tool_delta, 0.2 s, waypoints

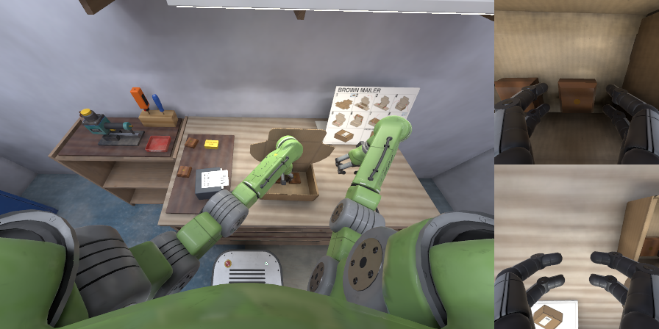R 445 605 367, 0 100 4, -100 0 0, 37, tips 18 -26 130, 18 26 130, -18 26 131, -18 -26 131. L 157 706 389, 0 99 11, -100 0 3, 87, tips 19 52 147, 18 -51 147, -18 -52 147, -18 52 147. Base. Head 0 57. Camera 728, 2 84 54, 100 -2 0

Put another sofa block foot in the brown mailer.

R500500500500500500500t500500500i500500500m500500500r500500499 L500500494500500500501t500500500i500500500m500499500r500501500 B500500500 E500500
